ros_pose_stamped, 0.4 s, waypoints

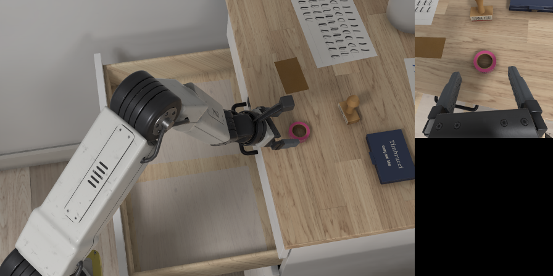R 409 -478 319, 21 -77 -60, -97 -26 0, 68. Camera -201 -191 1517, 45 -9 -89, -17 -98 1
pose: {position: {x: 0.4091, y: -0.4783, z: 0.3189}, orientation: {x: 0.709, y: -0.546, z: 0.355, w: 0.271}}
gripper: {position: 0.0677}

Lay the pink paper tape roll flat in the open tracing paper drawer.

pose: {position: {x: 0.4195, y: -0.5170, z: 0.2752}, orientation: {x: 0.709, y: -0.545, z: 0.355, w: 0.271}}
